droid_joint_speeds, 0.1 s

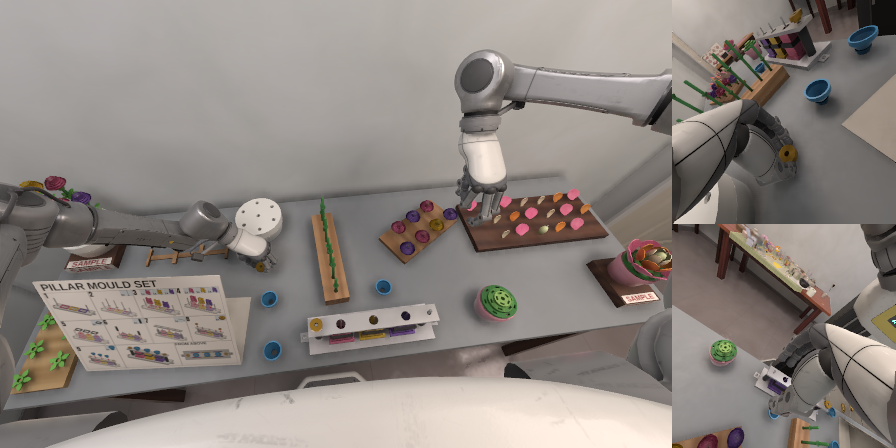R joints 68 71 -76 98 -67 105 41, 452 -321 341, 0 0 -100, -100 -1 0, 58, tips 13 14 134, 26 88 136, 7 88 135, -11 44 71. L joints 61 46 -116 73 -21 33 58, 520 183 19, 1 0 -100, 26 97 0, 24, tips 15 -29 134, 26 -68 136, 7 -69 135, -11 -44 64. Torso joints 918. Base. Head -6 55. Camera 128 -8 785, 56 -6 -82, -11 -99 0

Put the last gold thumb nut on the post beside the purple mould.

[0.00, 0.00, 0.00, 0.00, 0.00, 0.00, 0.00, 0.44, 0.000, 0.000, 0.000, 0.000, 0.000, 0.000, 0.000, 0.000, 0.000, 0.000, 0.000, 0.000, 0.13, 0.12, -0.04, 0.21, -0.05, -0.04, 0.11, 0.92, 0.000, 0.000, 0.000, 0.000, 0.000, 0.000, 0.000, 0.000, 0.000, 0.000, -0.002, -0.018, 0.000, 0.000, 0.000, 0.00, 0.00, 0.00]
